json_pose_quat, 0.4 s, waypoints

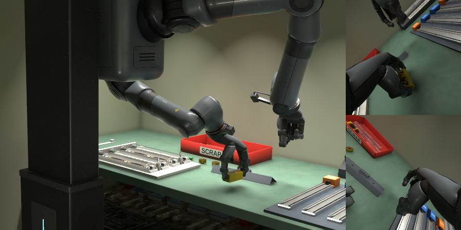R 486 -314 991, -1 0 -100, 98 18 -1, 19, tips 17 22 107, 26 71 109, 6 44 74, -13 40 67. L 358 -210 912, -1 0 -100, -99 14 1, 54, tips 16 -12 124, 27 -83 125, 6 -83 125, -13 -40 59. Base. Camera -890 -1035 1331, 75 64 -16, 65 -76 2
{"right": {"position": [0.486, -0.314, 0.991], "rotation": [0.004, -0.642, -0.767, 0.003], "gripper": 0.019, "thumb": [0.017, 0.022, 0.107], "index": [0.026, 0.071, 0.109], "middle": [0.006, 0.044, 0.074], "ring": [-0.013, 0.040, 0.067]}, "left": {"position": [0.358, -0.210, 0.912], "rotation": [0.006, 0.657, -0.754, -0.003], "gripper": 0.054, "thumb": [0.016, -0.012, 0.124], "index": [0.027, -0.083, 0.125], "middle": [0.006, -0.083, 0.125], "ring": [-0.013, -0.040, 0.059]}, "base": [0.000, 0.000, 0.000]}

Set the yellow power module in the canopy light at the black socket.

{"right": {"index": [0.027, 0.072, 0.109], "middle": [0.006, 0.043, 0.074], "ring": [-0.013, 0.040, 0.066]}, "left": {"position": [0.358, -0.211, 0.918], "rotation": [0.007, 0.657, -0.754, -0.007], "gripper": 0.039, "thumb": [0.020, -0.046, 0.117], "index": [0.026, -0.066, 0.123], "middle": [0.006, -0.065, 0.121], "ring": [-0.013, -0.043, 0.057]}}
